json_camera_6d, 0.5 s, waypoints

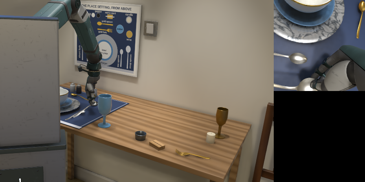R -228 57 1538, 23 93 -29, -40 36 84, 0, tips 15 41 124, 21 53 125, 4 54 125. Base. Camera 583, 6 -95 -29
{"arm": {"position": [-0.228, 0.057, 1.538], "rotation": [-0.888, 0.077, -0.454, -0.399, 0.362, 0.842], "gripper": 0.000, "thumb": [0.015, 0.041, 0.124], "index": [0.021, 0.053, 0.125], "middle": [0.004, 0.054, 0.125]}, "base": [0.000, 0.000, 0.000]}

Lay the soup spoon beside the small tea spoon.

{"arm": {"position": [-0.230, 0.080, 1.548], "rotation": [-0.892, 0.072, -0.447, -0.394, 0.363, 0.844], "gripper": 0.000, "thumb": [0.015, 0.049, 0.121], "index": [0.021, 0.048, 0.123], "middle": [0.004, 0.053, 0.125]}, "base": [0.000, 0.000, 0.000]}
